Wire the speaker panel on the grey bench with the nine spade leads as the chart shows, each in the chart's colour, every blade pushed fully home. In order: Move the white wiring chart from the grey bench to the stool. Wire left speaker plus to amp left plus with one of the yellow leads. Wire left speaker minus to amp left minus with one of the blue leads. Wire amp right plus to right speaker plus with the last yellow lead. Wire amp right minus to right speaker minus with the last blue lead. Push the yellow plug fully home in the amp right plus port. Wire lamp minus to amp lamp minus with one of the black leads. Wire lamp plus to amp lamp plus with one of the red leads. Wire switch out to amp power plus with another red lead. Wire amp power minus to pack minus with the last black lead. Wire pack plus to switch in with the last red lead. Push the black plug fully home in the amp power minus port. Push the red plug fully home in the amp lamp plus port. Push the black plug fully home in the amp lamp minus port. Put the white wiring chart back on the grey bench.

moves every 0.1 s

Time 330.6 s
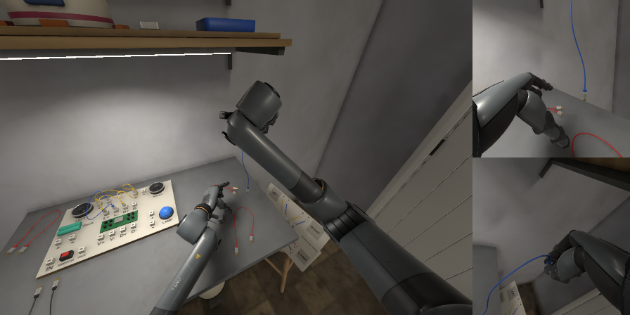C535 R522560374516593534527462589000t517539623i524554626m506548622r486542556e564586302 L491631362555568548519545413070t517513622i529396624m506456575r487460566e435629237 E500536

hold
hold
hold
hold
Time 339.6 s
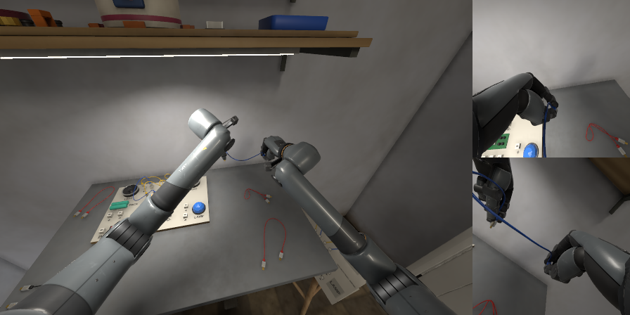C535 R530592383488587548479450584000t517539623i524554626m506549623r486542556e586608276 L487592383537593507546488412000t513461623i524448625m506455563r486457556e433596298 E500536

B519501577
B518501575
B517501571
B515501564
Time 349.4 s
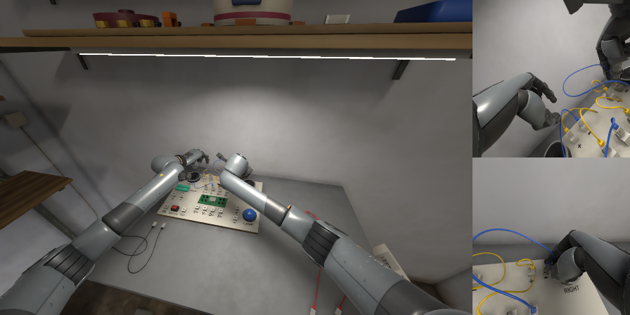C535 R502636397472594520568504573000t517538623i524554626m506549623r486542556e553597297 L460622404526587542456550425011t517473624i525434625m506456575r487460567e405598283 E500536

R501503503501495494500
R500503502501495494500
R501503501500497496500
R501502500
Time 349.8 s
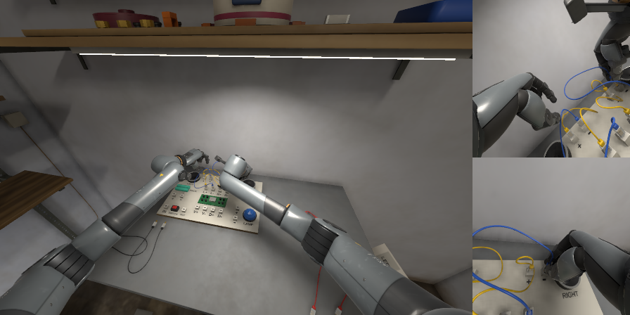C535 R503637398479596519563499577000t517538623i524554626m506549623r486542556e553596297 L460622404526587542456550425011t517473624i525434625m506456575r487460567e405598283 E500536

R500502500
R500502500
hold
hold
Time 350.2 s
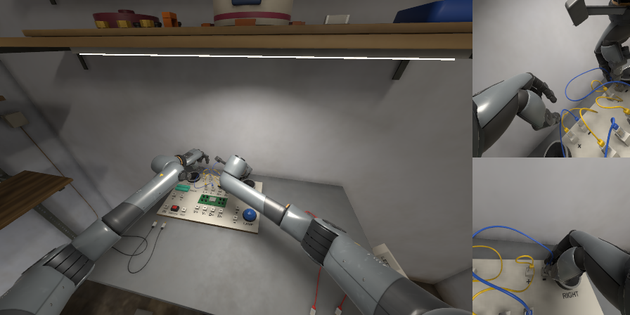C535 R503638398479596519563499577000t517538623i524554626m506549623r486542556e553596297 L460622404526587542456550425011t517473624i525434625m506456575r487460567e405598283 E500536

hold
hold
hold
R500502500
R500504500
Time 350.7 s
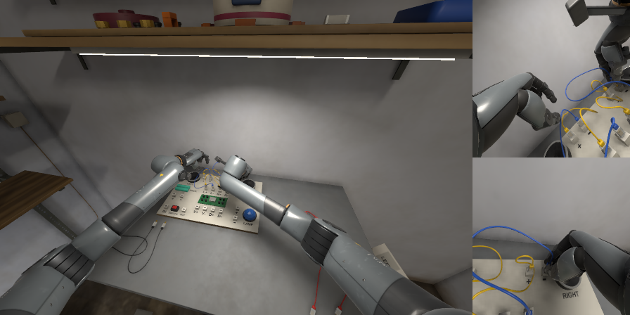C535 R503638398479596519563499577000t517538623i524554626m506549623r486542556e553597297 L460622405526587542456550425011t517473624i525434625m506456575r487460567e405598283 E500536

R500506499
R500508500
R500509500
R500510500
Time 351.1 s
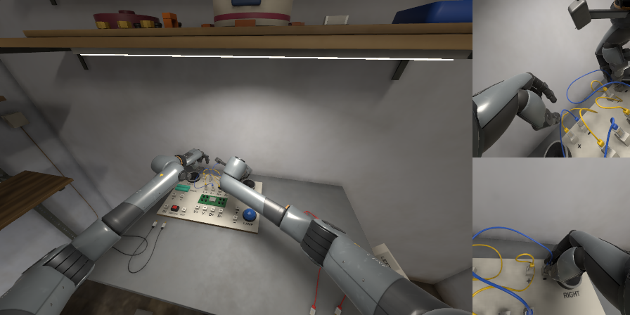C535 R502639398479596520563498577000t517538623i524554626m506549623r486542556e552597297 L460621405526587542456550425011t517473624i525434625m506456575r487460567e405598283 E500536

R500512500
R500511500
R500512500499499500500
R500514501
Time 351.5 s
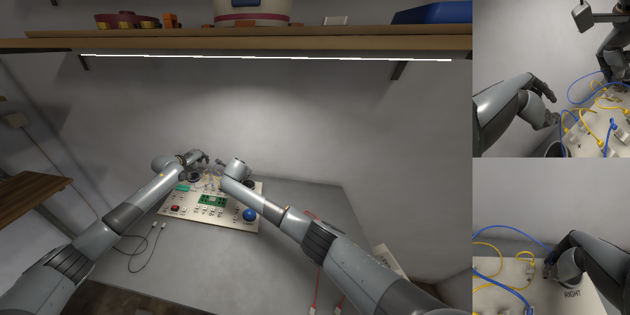C535 R502640399478596520562498578000t517539623i524554626m506548623r486542556e552597298 L460621405526587543456550425011t517473624i525434625m506456575r487460567e405598284 E500536

R500502502500500500500t503525488i498482492m500493494
R500501501
hold
R500502500499500500500
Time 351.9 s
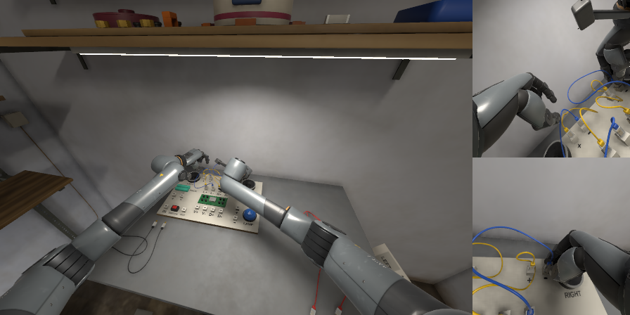C535 R502640398478596520563498578000t516540622i524555626m506547620r486542556e553598297 L460622405526587542456550425011t517473624i525434625m506456575r487460567e405598283 E500536

Rt505523490i498480492m500495498
hold
Rt505523490i498478491m500494497
R500500501
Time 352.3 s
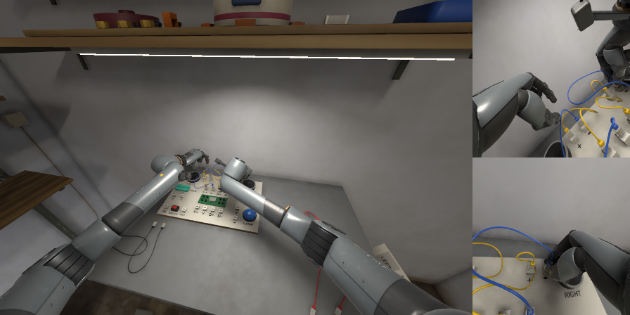C535 R502640398478596520563498578000t516540622i524555626m506546621r486542556e552597297 L460621405526587542456550425011t517473624i525434625m506456575r487460567e405598283 E500536

Rt504525489m500494497
R500501500
hold
hold
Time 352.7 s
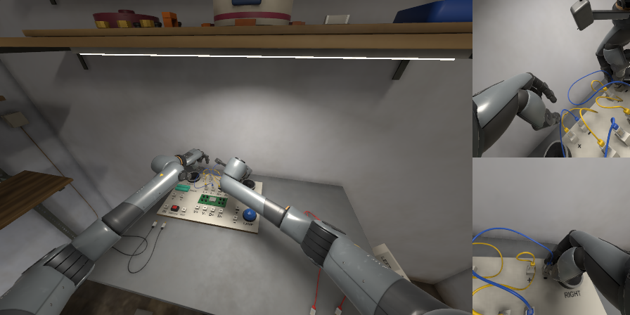C535 R502640398478596520563498578000t516540622i524555626m506546621r486542556e552597297 L460622405526587542456550425011t517473624i525434625m506456575r487460567e405598283 E500536

R500500500
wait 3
Rt505524490i498480492r500500501 Lt500502500i500498500
R500501500t503512495i499492497m500503500r500499504
R501502500t502496500i500504499m500514503r500500507
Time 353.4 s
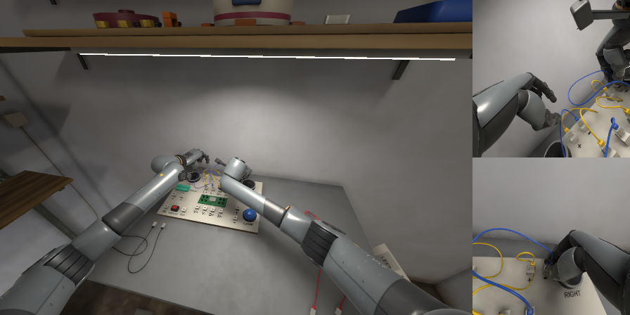C535 R502640398478596519563498578000t516540623i524555626m506547621r487542558e552597297 L460622405526587542456550425013t517474624i525433625m506456575r487460567e405598283 E500536

Rt501488501i501510499m500519503r500500507
Rt501486501i501512499m500517503r500500506
Rt500489501i501510499r500499504
Rt500496500i500503499r500498502
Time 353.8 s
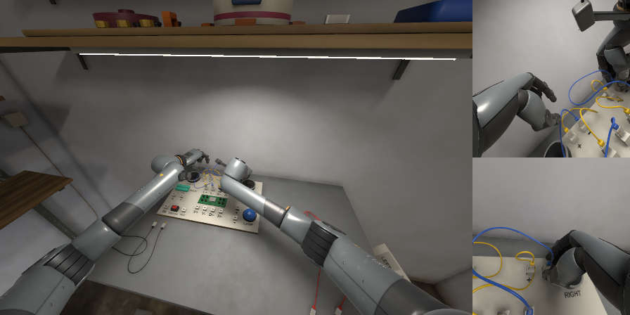C535 R503640398478596519563498578023t517527623i525567625m506566624r487541566e553598296 L460622404526587542456550425014t517475624i525432625m506456575r487460567e405598283 E500536

Rt500500501r500499501
Rt500501500
R500496499 L501499500
R502492498 L502495499499498499500
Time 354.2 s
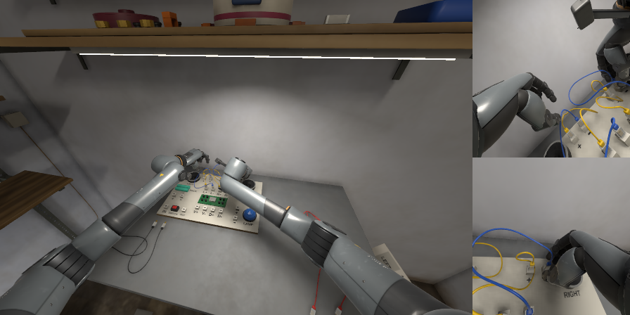C535 R503639397478596519563498578023t517527623i525567624m506567625r487540567e553598296 L461621404526587542457550425014t517475624i525432625m506456575r487460567e405598283 E500536

R505487497 L504486497496496498500
R508481494 L506479493493493497500
R512472491500500499500 L509472491491489495500
R514465489501498498500 L512472488488486493500
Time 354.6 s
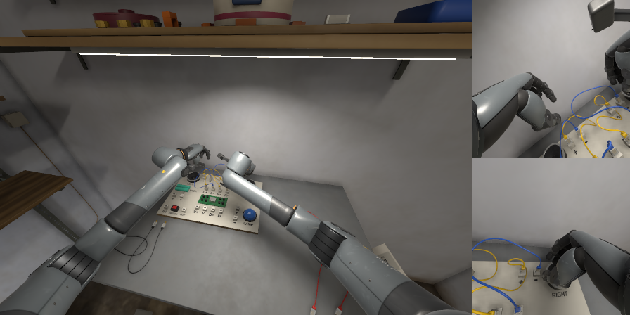C535 R507629394479596520562497578023t517527623i525567624m506567625r487540567e557598296 L464612401527590535470543415014t517475624i525432625m506456575r487460567e407600283 E500536

R516458488503494497500 L514476485486483492500
R516455488505490495500e529495499 L515484484486482492500
R515458489507486493500e532493498 L517492483485482492500
R513466491508483491500 L518497482485483492500
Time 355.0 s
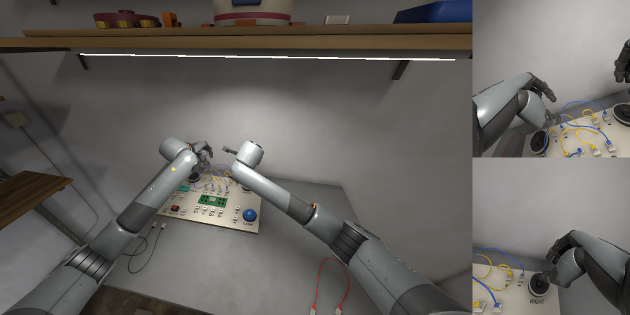C535 R513611390484595525548485587023t517527623i525567624m506567625r487540567e569597295 L470606394530593523499525403014t517475624i525432625m506456575r487460567e414603285 E500536

R512477492510481490500 L518500482485483492500
R510486493511479490500 L517500483486483492500
R510496493511479490500 L515500485487485493500
R510503494510480491500 L513500487489488495500
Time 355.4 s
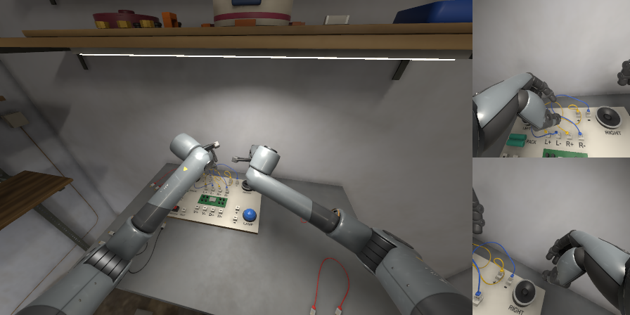C535 R518606387489593536516466593023t517527623i525567624m506567625r487540567e583596290 L477606386536592513524504403014t517475624i525432625m506456575r487460567e422605287 E500536

R510513494510480491500 L509500491492492496500
R510521494510481491500 L505500495495495498500
R509528494509484493500 L502500498
R507528495507487495500e517503482
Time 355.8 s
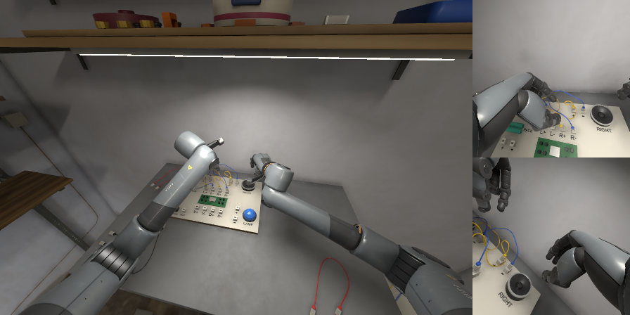C535 R522616385490588546487453587023t517527623i525567624m506567625r487540567e594597281 L479606384538592509530497405014t517475624i525432625m506456575r487460567e425605288 E500536

R505523496504491497500
R503515498502495498500
R501509499501498499500
hold
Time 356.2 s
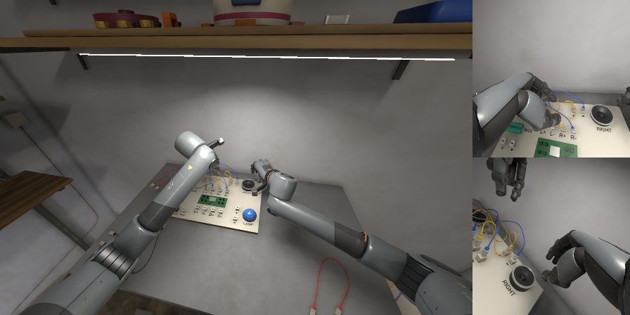C535 R523621384489587548480451585023t517527623i525567624m506567625r487540567e597598277 L479606384538592509530497405014t517475624i525432625m506456575r487460567e425605288 E500536

hold
R500499500
hold
hold
R500499500
hold
R500499500
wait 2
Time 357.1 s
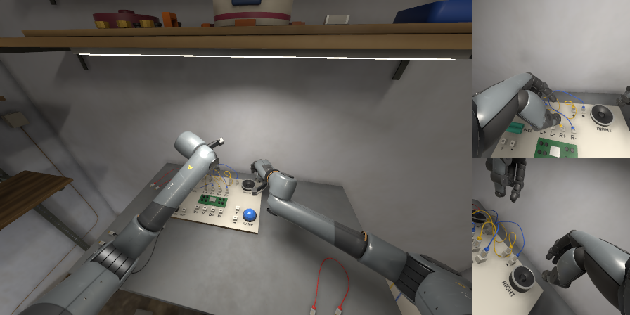C535 R523621384489587548480451585023t517527623i525567624m506567625r487540567e597598277 L479606384538592509530497405014t517475624i525432625m506456575r487460567e425605288 E500536

L499502500499500497500
L499505500499500494500
L498511500499500492500
L498515500499500492500
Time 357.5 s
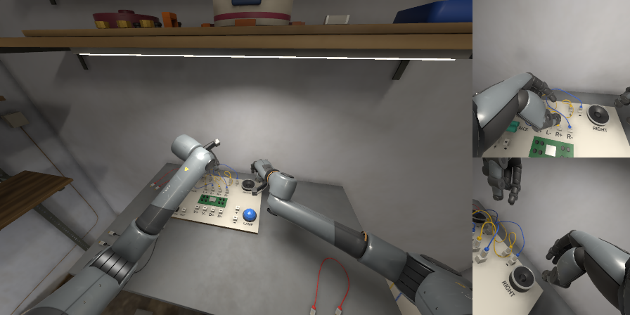C535 R523621384489587548480451585023t517527623i525567624m506567625r487540567e597598277 L479608384544589508529494405014t517475624i525432625m506456575r487460567e425607286 E500536

L499521500499500494500
L499525501499500495500
L499528500e497508490
L500528500e497507490
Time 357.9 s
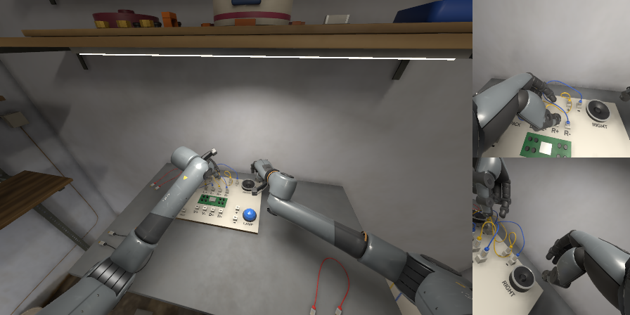C535 R523621384489587548480451585023t517527623i525567624m506567625r487540567e597598277 L479620384551586506529490405014t517475624i525432625m506456575r487460567e425611281 E500536

L500527500
L500528499
L500526499
L500522500
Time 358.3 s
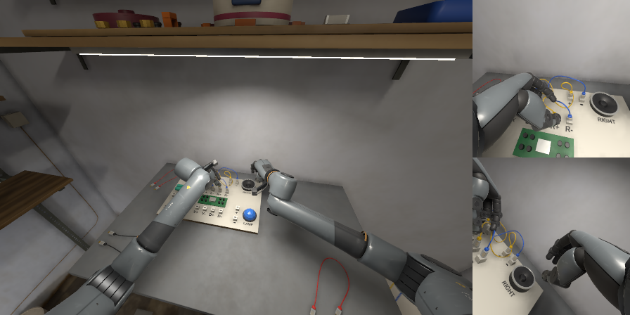C535 R523621384489587548480451585023t517527623i525567624m506567625r487540567e597598277 L479630384551586506529490405014t517475624i525432625m506456575r487460567e425613278 E500536

L500515500
L500509500
L501504499
hold
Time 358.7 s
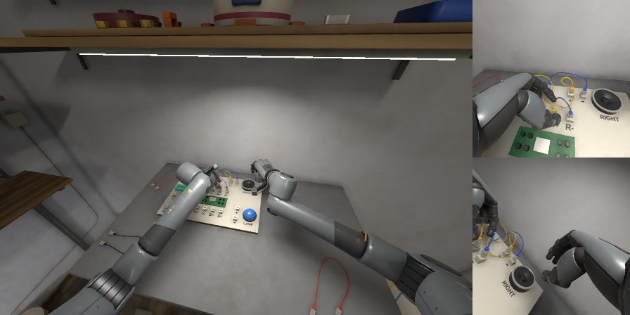C535 R523621384489587548480451585023t517527623i525567624m506567625r487540567e597598277 L479635384551586507529490405014t517475624i525432625m506456575r487460567e425614277 E500536

L500500500
hold
hold
hold
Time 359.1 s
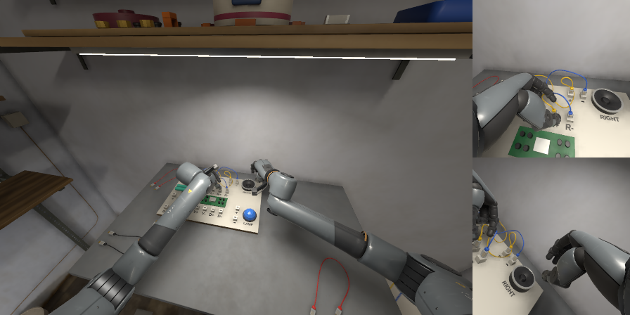C535 R523621384489587548480451585023t517527623i525567624m506567625r487540567e597598277 L479635384551586507529490405014t517475624i525432625m506456575r487460567e425614277 E500536

hold
hold
L499504500
L498509500
L498511500
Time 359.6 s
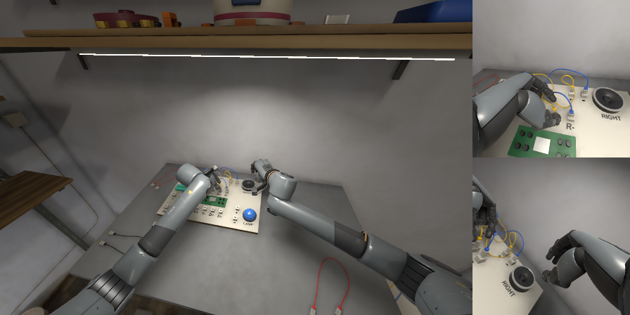C535 R523621384489587548480451585023t517527623i525567624m506567625r487540567e597598277 L479637384551586507529490405014t517475624i525432625m506456574r487460567e425615276 E500536

L498510501500499501500
L499508501
L499506501
Lm500499502
hold
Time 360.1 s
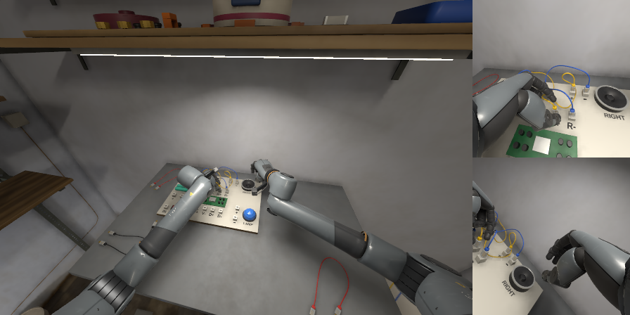C535 R523621384489587548480451585023t517527623i525567624m506567625r487540567e597598278 L478638385550586508530491405014t517474623i525432625m506457574r487460567e426615276 E500536

hold
L499504501499501499500t500495500i500505500
L498504501498501498500
Li500505500
Lt500496500i500505500
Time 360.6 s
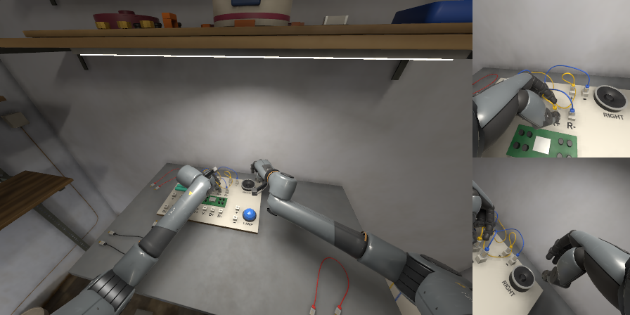C535 R523621384489587548480451585023t517527623i525567624m506567625r487540567e597598278 L478638385551586507529490405007t517470623i525437625m506457574r487460567e425615276 E500536

Lt500496500i500505500
Lt500496500i500506500
Lt500496500i500506500
Lt500496500i500506500
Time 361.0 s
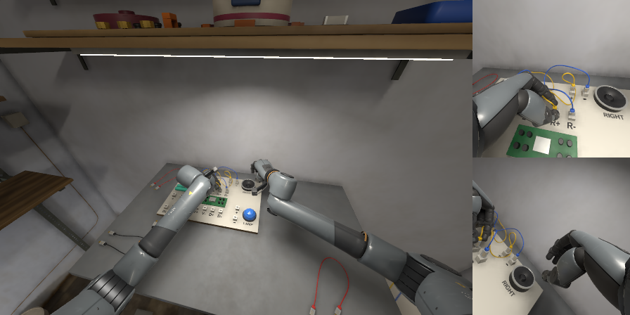C535 R523620384489587548480451585023t517527623i525567624m506567625r487540567e596598278 L478638385551586507529490405000t517466624i524444625m506457574r487460567e425615276 E500536

Lt500496500i500506500
Lt500496499i500506498m500500501
Lt501488497i499513495m500500499r500499498
Lt502481493i499519491m500500497r500500497
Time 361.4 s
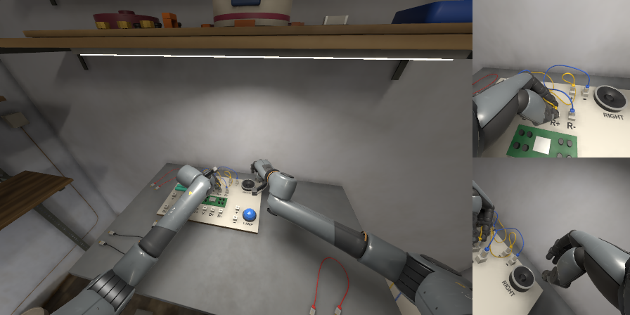C535 R523620384489587548480451585023t517527623i525567624m506567625r487540567e596598278 L478638385551586507529490405000t516464624i524447625m506457573r487460566e425615276 E500536

L499504501t502480493i498520491m500500497r500500497
Lm500500497r500500497
Lt504481493m500500497r500500497
Lm500500497r500500497
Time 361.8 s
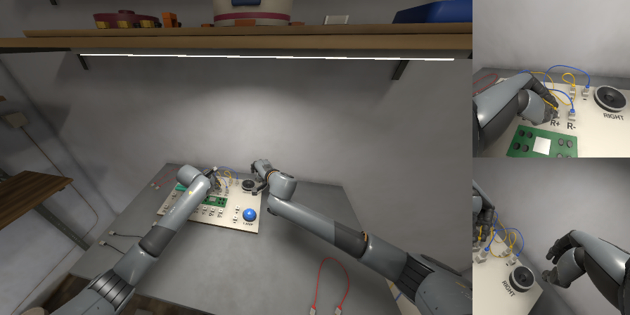C535 R523621384489587548480451585023t517527623i525567624m506567625r487540567e597598278 L478638385551586506529490405000t514463623i524449625m506457568r487460562e425615277 E500536

Lm500500497r500500497
hold
L499504500500500502500m500499498r500499497
L500504500501500504500
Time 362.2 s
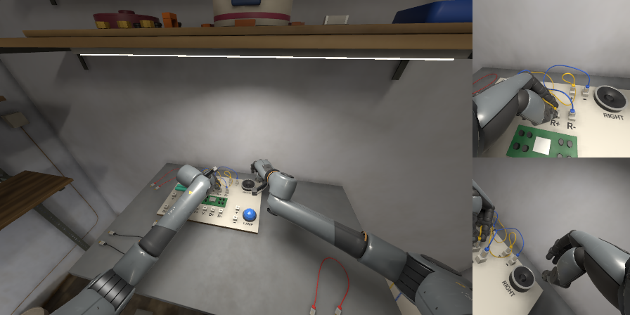C535 R523621384489587548480451585023t517527623i525567624m506567625r487540567e597598278 L478638385550586506529490405000t514463623i524449625m506456566r487459559e426615277 E500536

L501504500501500506500
L502504500501500507500m500499498r500499499
L502505500501500507500
L502505500501500506500
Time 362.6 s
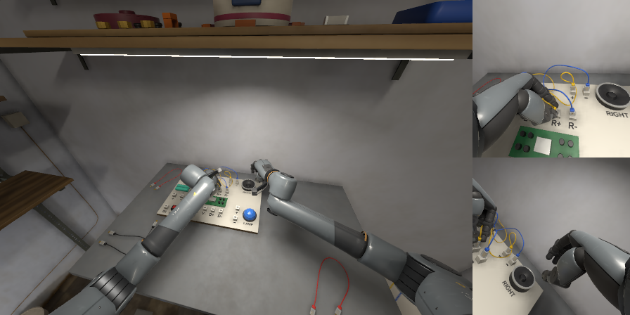C535 R523620384489587548480451585023t517527623i525567624m506567625r487540567e597598278 L479638385543590508529495405000t514463623i524449625m506455564r487458557e426614278 E500536

L501507500500500504500
L501510500
L500512500
L499514500
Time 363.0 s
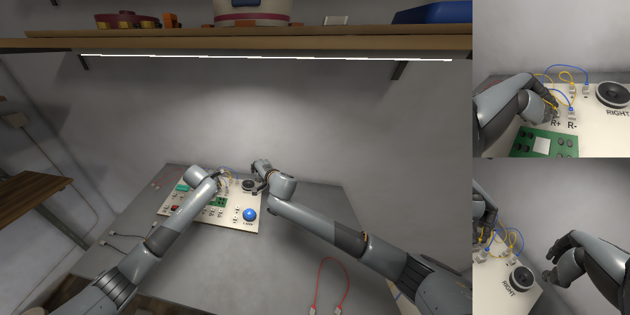C535 R523620385489587548480451585023t517527623i525567624m506567625r487540567e597598278 L479638385540591509529497404000t514463623i524449625m506455563r487458557e427614278 E500536

L498515501
L498517500
L500502502500500500500
L499501501499500501500
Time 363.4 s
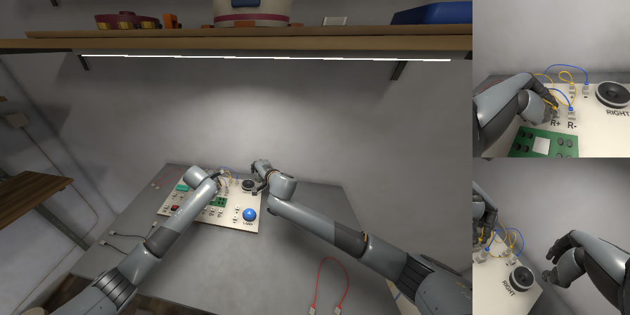C535 R523620385489587548480451585023t517527623i525567624m506567625r487540567e596598278 L479638385540591510529498404000t513462623i524448625m506455563r487458557e427615278 E500536

L499503502
hold
hold
hold
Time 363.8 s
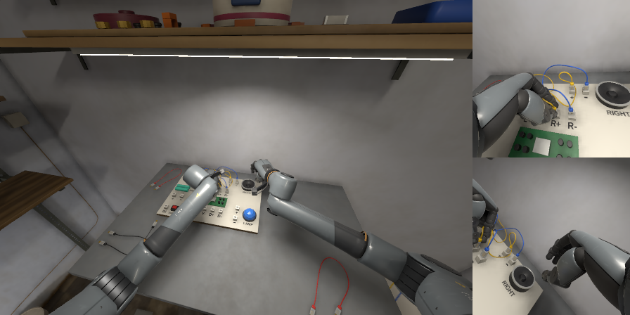C535 R523620384489587548480451585023t517527623i525567624m506567625r487540567e597598278 L479638385539592509529497404000t513463623i524449625m506455563r487458557e427614278 E500536

L500501501
hold
hold
hold
hold
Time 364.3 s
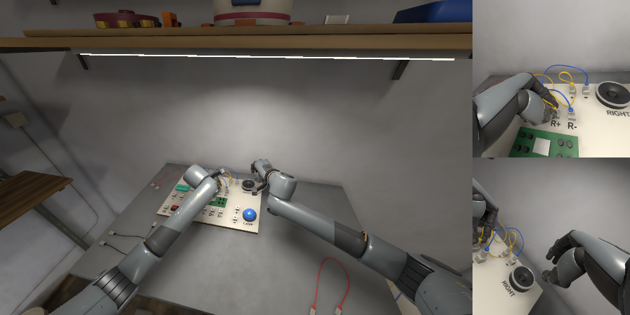C535 R523621384489587548480451585023t517527623i525567624m506567625r487540567e597598278 L479638385539592509529497404000t513463623i524449625m506455563r487458557e427614278 E500536

L500500500
hold
hold
hold
L500500500
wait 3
Lt506482494r500499500
L499502500t505489496i499509495m500501503r500500502
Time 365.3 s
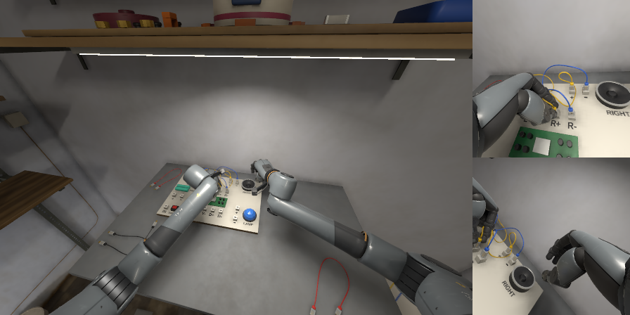C535 R523621384489587548480451585023t517527623i525567624m506567625r487540567e597598277 L479638385539592509529497404000t513463623i524449625m506455563r486458557e427614277 E500536

L498503500499500500500t504502499i500495499m500500506r500502506
Lt504509500i501487500m500502508r500501507
Lt503511501i501487500m500500507r500501506
Lt502510501i501488500m500500508r500501506
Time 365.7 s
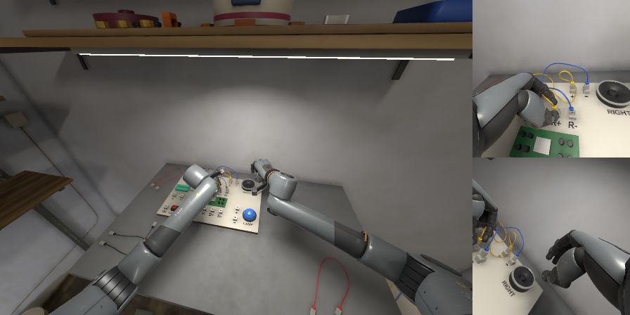C535 R523621384489587548480451585023t517527623i525567624m506567625r487540567e597598277 L479639385539592508529496404006t516470623i525438624m506456571r487459564e427614278 E500536

Lt501504500i501492500m500499507r500501505
Lt500501500i500495500
L500501501t500499500i500497501m500499504
L499499501i500499501
